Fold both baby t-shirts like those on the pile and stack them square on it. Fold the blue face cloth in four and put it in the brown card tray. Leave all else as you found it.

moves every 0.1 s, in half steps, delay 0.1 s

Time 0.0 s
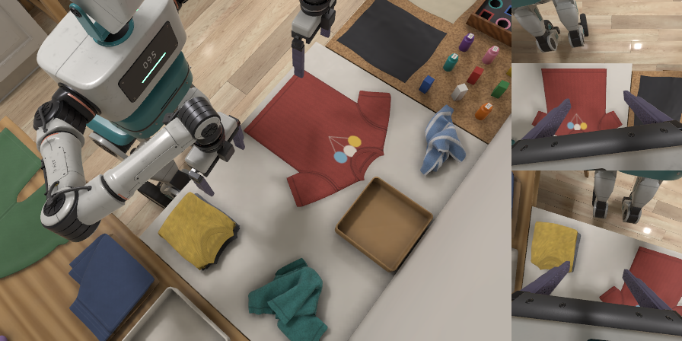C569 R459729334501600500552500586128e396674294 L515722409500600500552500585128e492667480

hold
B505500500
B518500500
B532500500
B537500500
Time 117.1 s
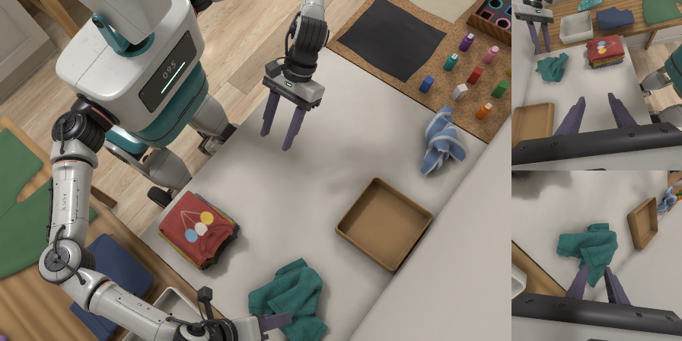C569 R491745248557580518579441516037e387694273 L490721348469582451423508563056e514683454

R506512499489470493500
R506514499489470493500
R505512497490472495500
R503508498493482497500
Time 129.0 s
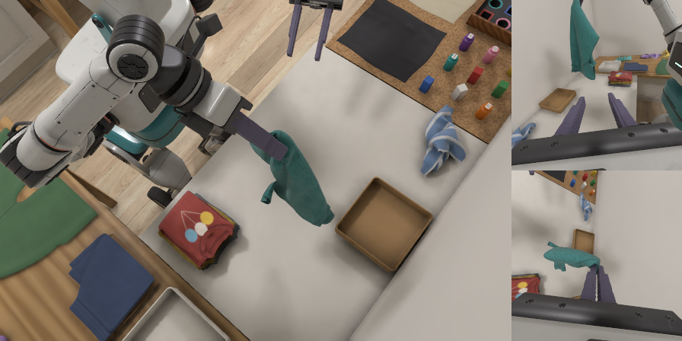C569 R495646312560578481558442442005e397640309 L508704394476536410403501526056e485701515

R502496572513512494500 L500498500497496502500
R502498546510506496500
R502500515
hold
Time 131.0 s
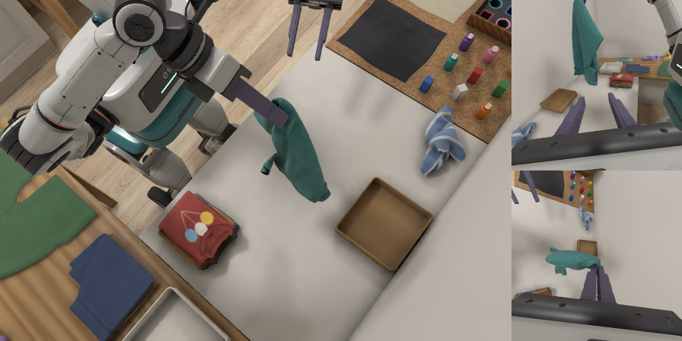C569 R496646324560578483552446434005e398638314 L508703394477534409403500524056e484701516

hold
hold
hold
hold
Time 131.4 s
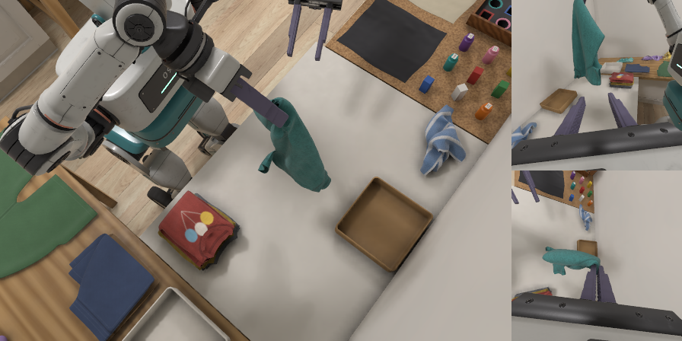C569 R496646324560578483552446434005e398638314 L508703394477534409403500524056e484701516

hold
hold
hold
hold
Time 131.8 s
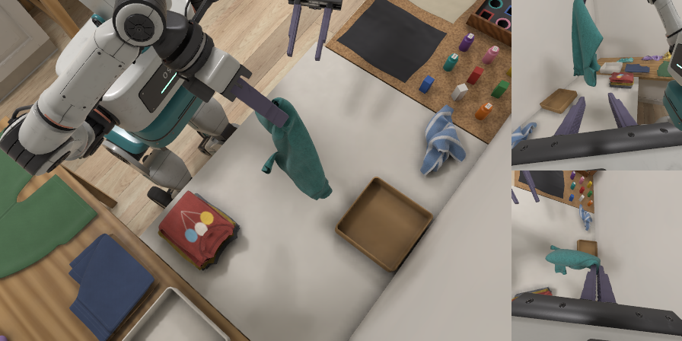C569 R496646324560578483552446434005e398638314 L508703394477534409403500524056e484701516

hold
hold
hold
hold
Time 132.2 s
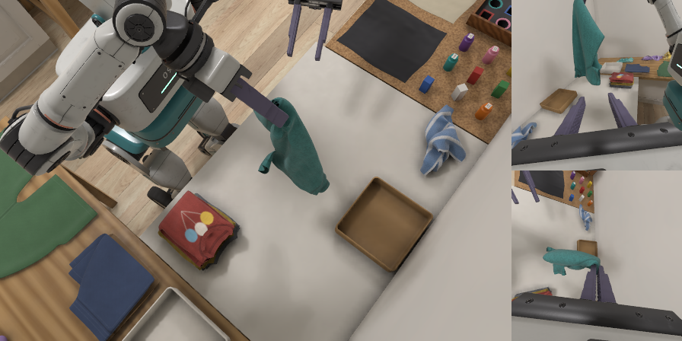C569 R496646324560578483552446434005e398638314 L508703394477534409403500524056e484701516

hold
hold
hold
hold
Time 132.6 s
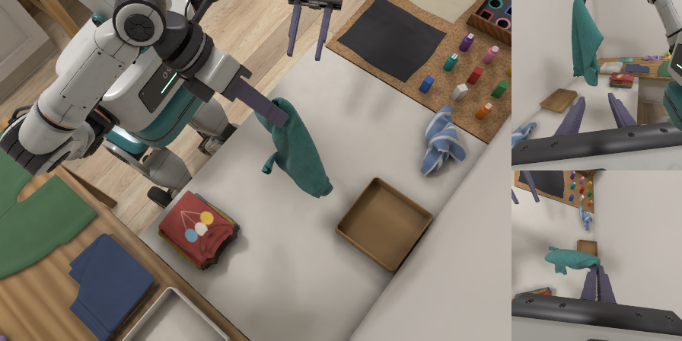C569 R496646324560578483552446434005e398638314 L508703394477534409403500524056e484701516

hold
hold
hold
hold
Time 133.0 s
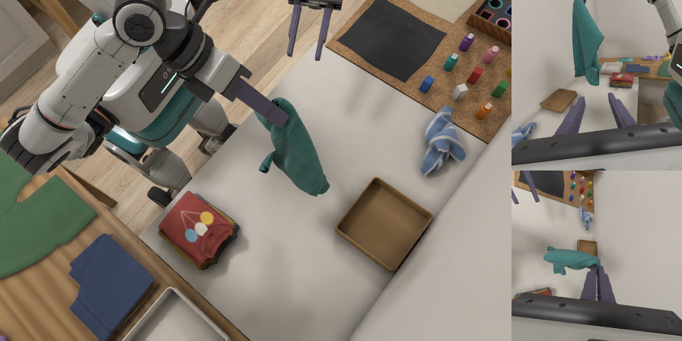C569 R496646324560578483552446434005e398638314 L508703394477534409403500524056e484701516

hold
hold
hold
hold
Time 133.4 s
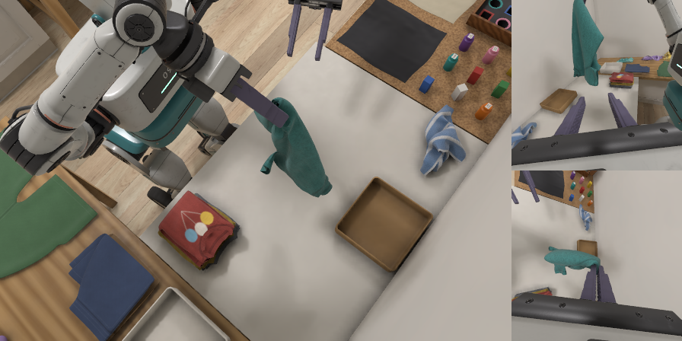C569 R496646324560578483552446434005e398638314 L508703394477534409403500524056e484701516

hold
hold
hold
hold
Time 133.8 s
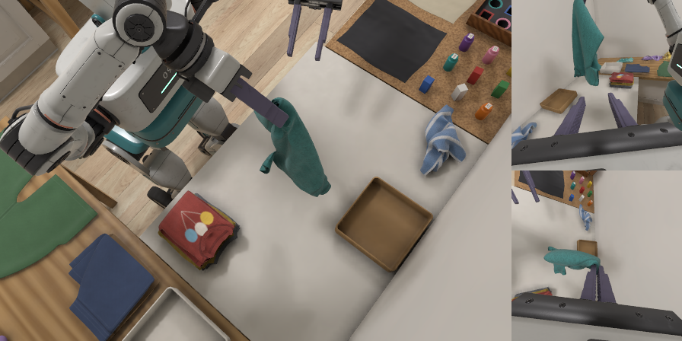C569 R496646324560578483552446434005e398638314 L508703394477534409403500524056e484701516

hold
R500498500508510497500
R500500500514520496500
R501500502517524497500
R501500502518524496500
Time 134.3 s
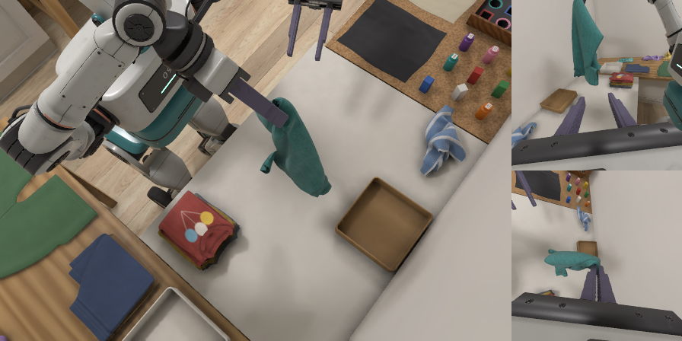C569 R496646324560578483546448428005e398638314 L508703394477534409403500524056e484701516

R501500502517524494500
R502500499517524494500 L500500500
R503500501518524496500
R501502502517524497500
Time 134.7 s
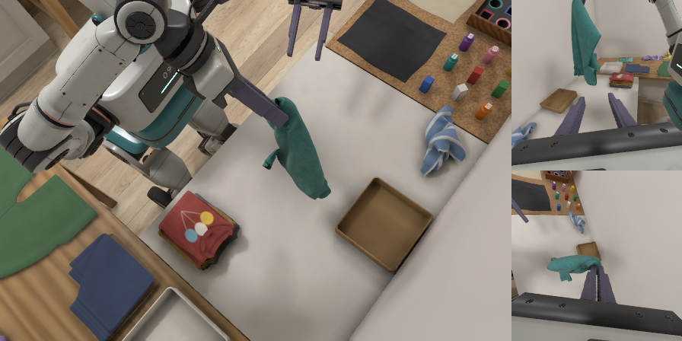C569 R496646324560578482530458415005e398637315 L508703394477534409403500524056e484701516

R501500502517526497500
R501500502518526496500e497494511
R502500499518524496500
R500500500516522495500
